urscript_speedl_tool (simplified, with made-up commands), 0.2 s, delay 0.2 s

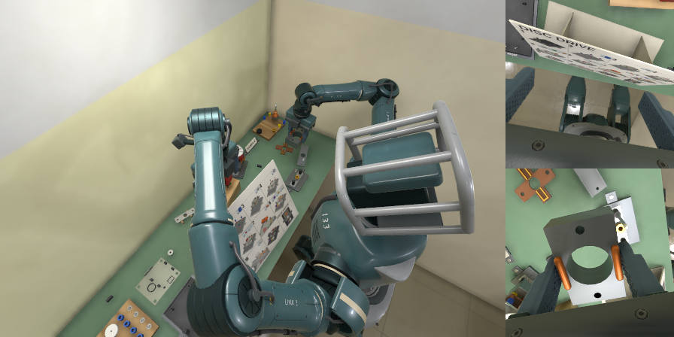R 177 733 719, 0 100 0, 77 0 -63, 58. L -92 526 346, 0 100 0, 55 0 84, 110. Base. Camera 958, -1 80 60, 100 1 0

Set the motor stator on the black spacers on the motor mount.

right: speedl(in_tool([-0.087, 0.099, 0.109, 0.01, 0.01, -0.17]), a=5)
right: rq_move(144)
left: speedl(in_tool([0.000, 0.000, 0.000, 0.00, 0.00, 0.00]), a=5)
left: rq_move(0)
set_base([0.000, 0.000, 0.00])
